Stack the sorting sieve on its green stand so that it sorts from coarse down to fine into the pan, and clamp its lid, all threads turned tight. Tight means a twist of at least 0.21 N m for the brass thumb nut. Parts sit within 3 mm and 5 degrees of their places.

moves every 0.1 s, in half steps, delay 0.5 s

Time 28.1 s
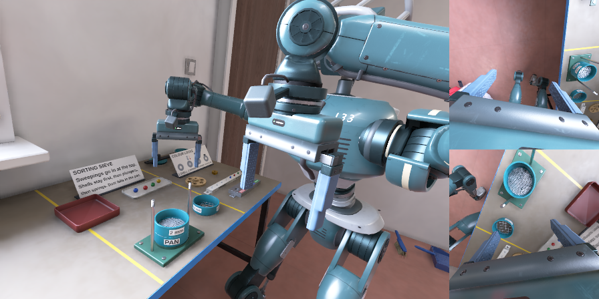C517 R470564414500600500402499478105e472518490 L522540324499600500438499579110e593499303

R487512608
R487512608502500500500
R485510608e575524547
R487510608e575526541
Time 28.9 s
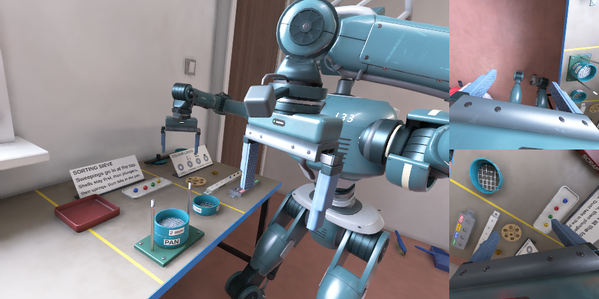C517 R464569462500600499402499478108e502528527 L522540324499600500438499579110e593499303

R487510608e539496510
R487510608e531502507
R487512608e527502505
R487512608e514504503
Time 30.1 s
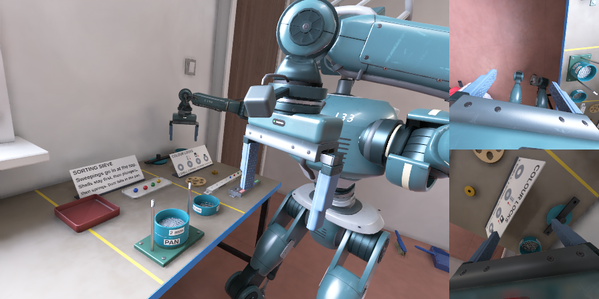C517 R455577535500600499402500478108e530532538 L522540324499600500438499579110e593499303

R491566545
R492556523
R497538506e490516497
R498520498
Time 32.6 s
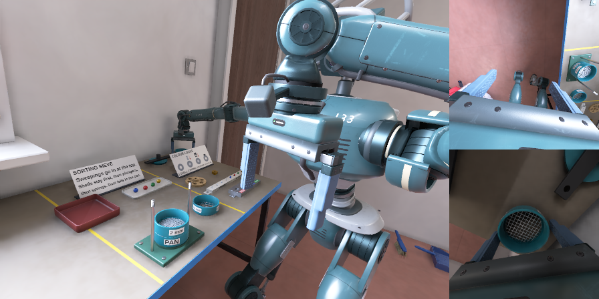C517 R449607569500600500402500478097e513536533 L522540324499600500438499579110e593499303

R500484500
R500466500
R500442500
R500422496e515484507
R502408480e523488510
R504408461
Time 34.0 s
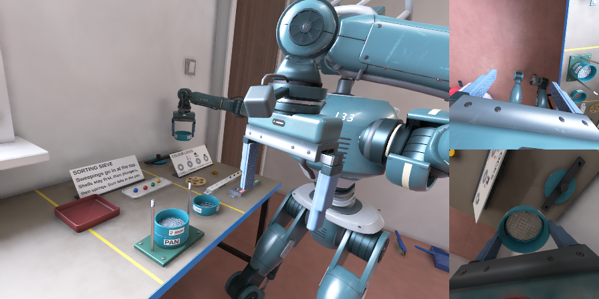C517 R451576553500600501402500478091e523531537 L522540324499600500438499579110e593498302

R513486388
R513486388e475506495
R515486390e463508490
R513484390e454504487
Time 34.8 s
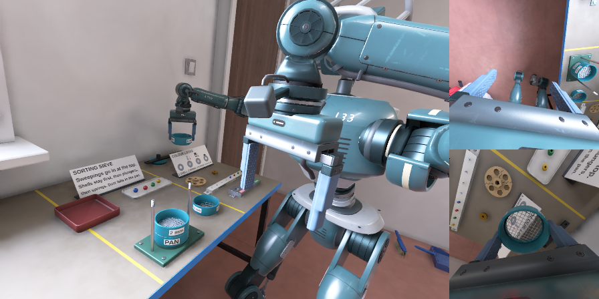C517 R458569502500600500402500478091e523530537 L522540324499600500438499579110e593499303

R513484392
R513484392
R515484394
R515486392
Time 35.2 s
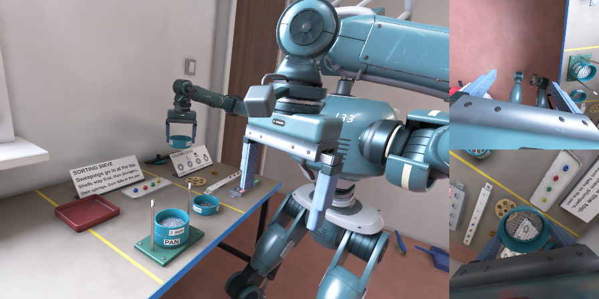C517 R461565478500600500402500478091e511528532 L522540324499600500438499579110e593499303

R513484392e428482423
R513484392e431478419
R513482392e437480412
R513484394e444482405
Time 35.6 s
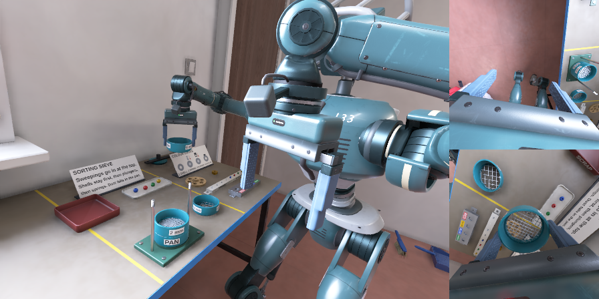C517 R464562457500600500402500478091e498527525 L522540324499600500438499579110e593499303

R513486394e454478404
R513486392e461478399
R515486392
R515494394
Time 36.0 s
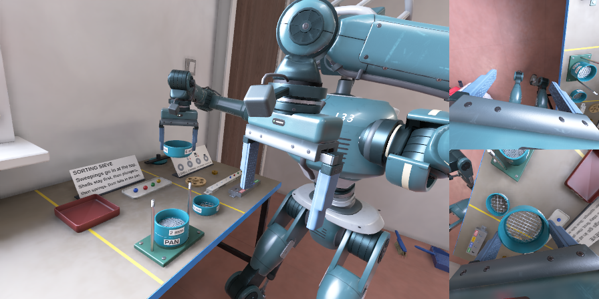C517 R468558433500600500402500478091e481523508 L522540324499600500438499579110e593498303

R512522404
R510550419
R507572449
R502580478
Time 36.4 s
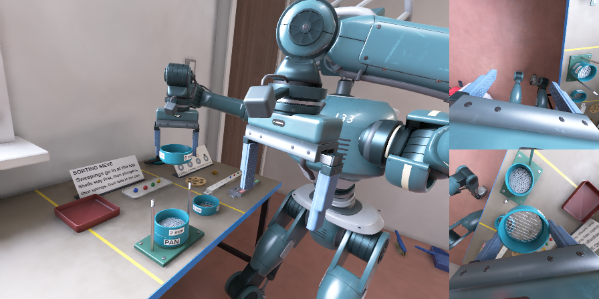C517 R471555409500600500402500478091e470518486 L522540324499600500438499579110e593499303

R499564494
R500540500
R500520502
hold
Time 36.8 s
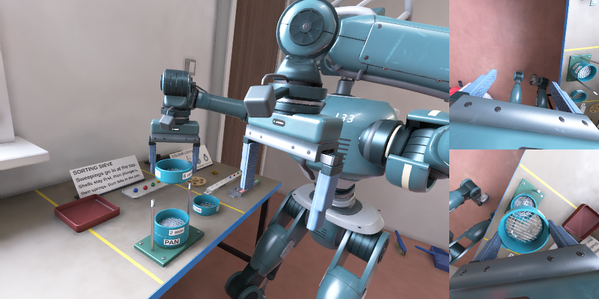C517 R474562389500600500402500478091e467518465 L522540324499600500438499579110e593499303

hold
hold
R500512502
R502524502
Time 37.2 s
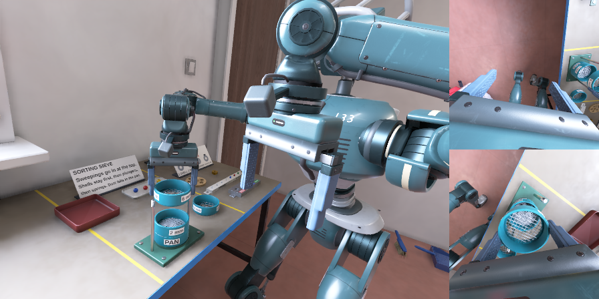C517 R474574388500600500402500478091e466524463 L522540324499600500438499579110e593499303

R502534500
R500538500
R500540500
R500540500
R500536500
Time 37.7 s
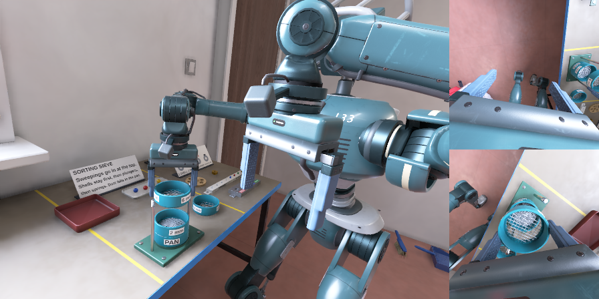C517 R474575388500600500402500478091e466525463 L522540324499600500438499579110e593499303

R500528500
R500516500
hold
hold
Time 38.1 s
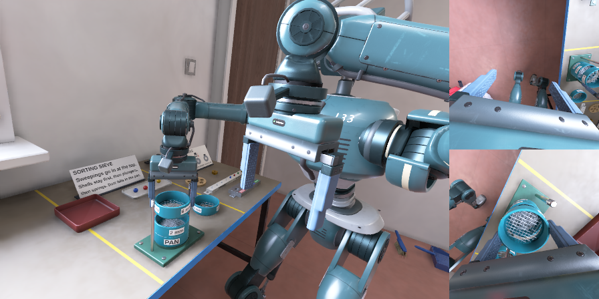C517 R474583388500600500402500478091e466529463 L522540324499600500438499579110e593499303

R500500500500500500514
R500498502
R500486500
R500472500
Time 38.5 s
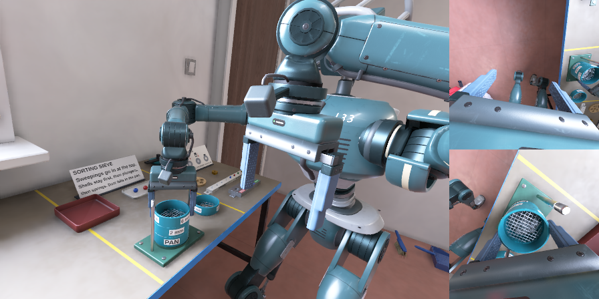C517 R474589388500600500402500478091e466531463 L522540324499600500438499579110e593499303

R500454500502506500500
R500442504504512500500e498468496
R510454523506520499500e501472512
R521482546508528497503e501488530
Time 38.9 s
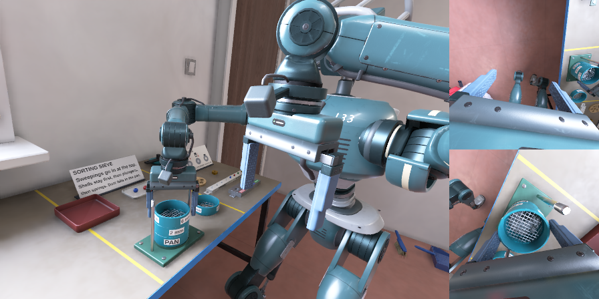C517 R474589388500600500402500478105e466531463 L522540324499600500438499579110e593499303

R529506565510532497500
R532516573512532499500
R536524579512532499500
R536524579512532497500
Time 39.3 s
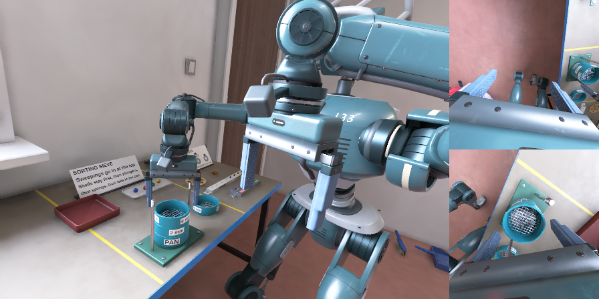C517 R474578389500600501401500484105e466525464 L522540324499600500438499579110e593498302

R536524581512532497500
R536524579512532497500
R531522571512532497500
R526522558510532499500
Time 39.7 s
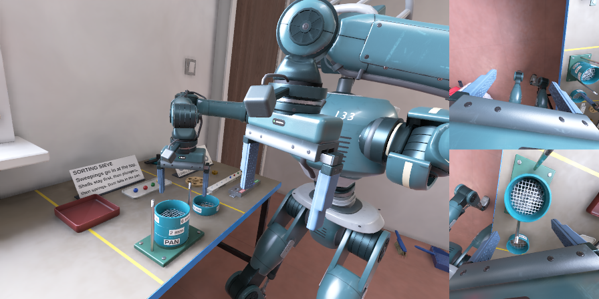C517 R480579402502600508400502506108e467526472 L522540324499600500438499579110e593498302

R523532546508526499500
R518542536508520497500
R510540521506516497500
R503528508504510500500
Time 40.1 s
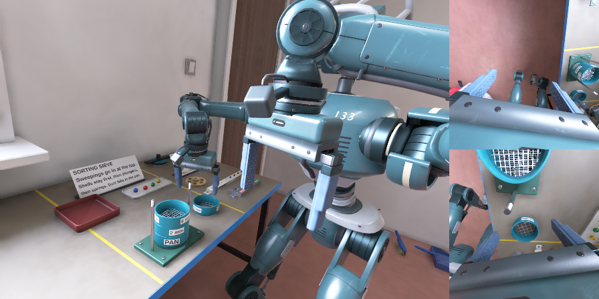C517 R488585419507599515405502531108e470528486 L522540324499600500438499579110e593498302

R500514502
hold
R500500500500500500500
hold
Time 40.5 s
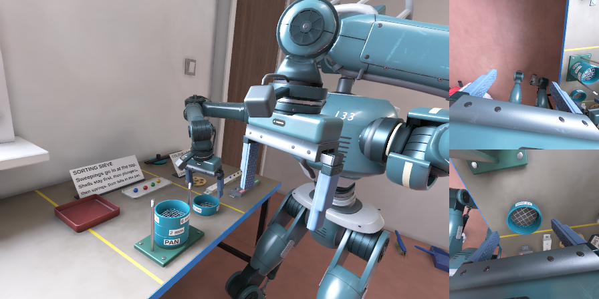C517 R493592430512597519413501550108e473531494 L522540324499600500438499579110e593498302

R500502500
R500510502
R502520504
R505532506
R507540507e500508500
R505538508e500506500
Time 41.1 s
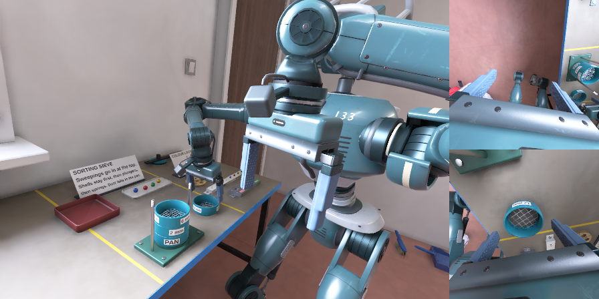C517 R493596431513597520416500554108e473532494 L522540324499600500438499579110e593498302

R503526506
R502514504
hold
hold
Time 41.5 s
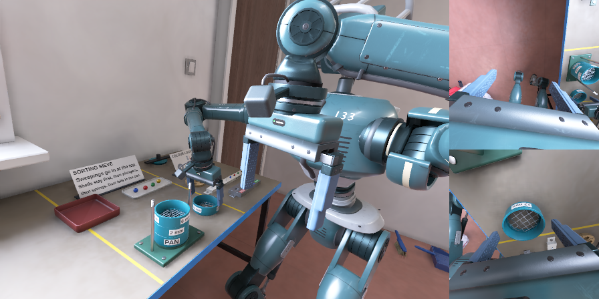C517 R494600432513597520416500554108e474534494 L522540324499600500438499579110e593498302

R500498500500500500478
hold
hold
hold
